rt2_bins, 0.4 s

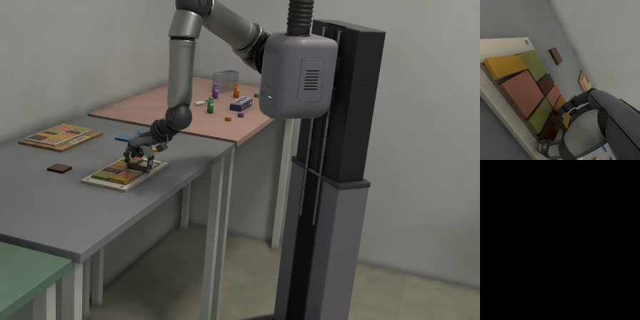R 428 -135 26, -4 -21 -98, 71 -69 12, 29, tips 12 12 104, 12 69 105, 5 38 53, -8 36 47. Base. Camera 969 1488 605, -44 -84 -30, -89 44 9

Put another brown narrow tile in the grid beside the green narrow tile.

0 128 129 129 129 130 128 129 128 121 128 128 136 128 128 127 130 128 127 130 128 128 128
